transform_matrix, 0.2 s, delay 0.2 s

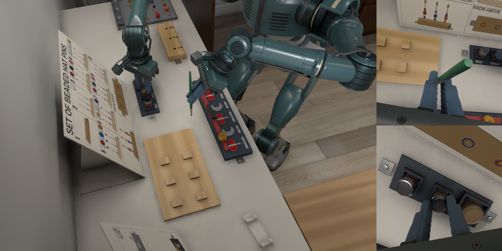R 567 -155 52, 1 0 -100, 20 -98 0, 24. L 567 74 165, 48 -35 -81, -58 -81 0, 7. Base. Camera 1025 534 843, -43 -45 -78, -70 72 -3
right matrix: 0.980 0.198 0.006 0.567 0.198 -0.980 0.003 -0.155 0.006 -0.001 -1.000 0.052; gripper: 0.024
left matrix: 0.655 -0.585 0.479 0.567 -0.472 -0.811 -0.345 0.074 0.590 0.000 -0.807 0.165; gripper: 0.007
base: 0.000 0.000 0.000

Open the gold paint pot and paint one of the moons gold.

right matrix: 0.980 0.201 0.008 0.567 0.201 -0.980 0.000 -0.156 0.008 0.001 -1.000 0.066; gripper: 0.018
left matrix: 0.655 -0.584 0.479 0.567 -0.472 -0.811 -0.345 0.072 0.590 0.000 -0.807 0.165; gripper: 0.000
